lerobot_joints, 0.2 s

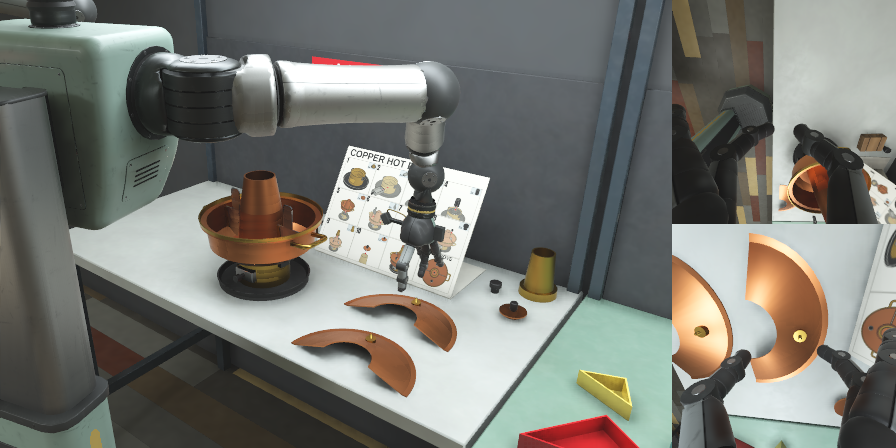R joints 91 53 -123 77 -63 12 127, 520 -438 96, -10 4 -99, 98 -19 -10, 77, tips 0 -48 145, 23 103 129, 0 46 147, -23 101 131. L joints 135 55 -135 118 -73 18 -51, 462 328 324, 1 0 -100, 96 -29 1, 21, tips 0 20 145, 23 -102 129, 0 -19 146, -23 -103 129. Torso joints 846. Base. Camera -651 -721 748, 85 34 -40, 37 -93 1
{"right_j1.pos": 90.6, "right_j2.pos": 52.6, "right_j3.pos": -122.6, "right_j4.pos": 76.6, "right_j5.pos": -62.6, "right_j6.pos": 11.9, "right_j7.pos": 126.6, "right_grip.pos": 61, "right_thumb_x.pos": 0.0, "right_thumb_y.pos": -48.2, "right_thumb_z.pos": 145.1, "right_index_x.pos": 23.0, "right_index_y.pos": 103.0, "right_index_z.pos": 128.8, "right_middle_x.pos": 0.0, "right_middle_y.pos": 46.4, "right_middle_z.pos": 146.6, "right_ring_x.pos": -23.0, "right_ring_y.pos": 100.5, "right_ring_z.pos": 131.1, "left_j1.pos": 134.9, "left_j2.pos": 55.5, "left_j3.pos": -134.9, "left_j4.pos": 118.5, "left_j5.pos": -73.0, "left_j6.pos": 17.6, "left_j7.pos": -50.8, "left_grip.pos": 17, "left_thumb_x.pos": 0.0, "left_thumb_y.pos": 20.4, "left_thumb_z.pos": 145.3, "left_index_x.pos": 23.0, "left_index_y.pos": -102.5, "left_index_z.pos": 129.0, "left_middle_x.pos": 0.0, "left_middle_y.pos": -18.7, "left_middle_z.pos": 146.4, "left_ring_x.pos": -23.0, "left_ring_y.pos": -102.6, "left_ring_z.pos": 129.3, "t1.pos": 846.5, "forward.pos": 0.0, "left.pos": 0.0, "turn_left.pos": 0.0}

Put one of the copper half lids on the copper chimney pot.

{"right_j1.pos": 87.5, "right_j2.pos": 51.5, "right_j3.pos": -121.2, "right_j4.pos": 72.8, "right_j5.pos": -61.8, "right_j6.pos": 12.3, "right_j7.pos": 132.0, "right_grip.pos": 61, "right_thumb_x.pos": 0.0, "right_thumb_y.pos": -48.1, "right_thumb_z.pos": 145.2, "right_index_x.pos": 23.0, "right_index_y.pos": 102.9, "right_index_z.pos": 128.9, "right_middle_x.pos": 0.0, "right_middle_y.pos": 46.8, "right_middle_z.pos": 146.6, "right_ring_x.pos": -23.0, "right_ring_y.pos": 102.9, "right_ring_z.pos": 128.7, "left_j1.pos": 134.9, "left_j2.pos": 55.4, "left_j3.pos": -134.9, "left_j4.pos": 118.5, "left_j5.pos": -73.0, "left_j6.pos": 17.6, "left_j7.pos": -50.8, "left_grip.pos": 17, "left_thumb_x.pos": 0.0, "left_thumb_y.pos": 20.3, "left_thumb_z.pos": 145.4, "left_index_x.pos": 23.0, "left_index_y.pos": -102.3, "left_index_z.pos": 129.2, "left_middle_x.pos": 0.0, "left_middle_y.pos": -19.0, "left_middle_z.pos": 145.8, "left_ring_x.pos": -23.0, "left_ring_y.pos": -102.5, "left_ring_z.pos": 129.4, "t1.pos": 846.6, "forward.pos": 0.0, "left.pos": 0.0, "turn_left.pos": 0.0}
